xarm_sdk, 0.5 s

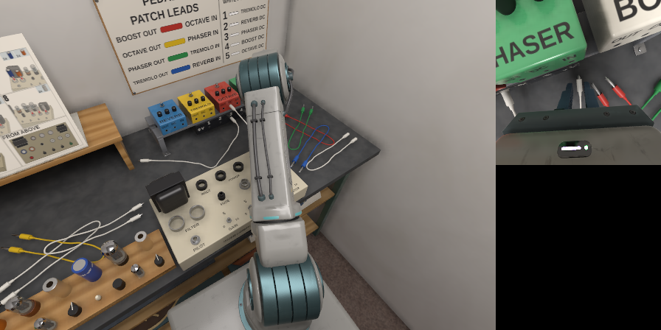R 674 -362 40, 34 -7 -94, -19 -98 0, 20. Base. Head -30 50. Camera -9 112 666, 56 -32 -76, -50 -87 0
arm.set_servo_cartesian([673.6, -362.5, 40.1, 180.0, -20.3, -11.0])
arm.set_gripper_position(158)
base.move(0.0, 0.0, 0.0)
head.move(-29.9, 49.6)

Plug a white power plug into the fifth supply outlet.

arm.set_servo_cartesian([671.3, -363.6, 17.3, 180.0, -20.3, -11.4])
base.move(-0.1, 0.0, 0.0)
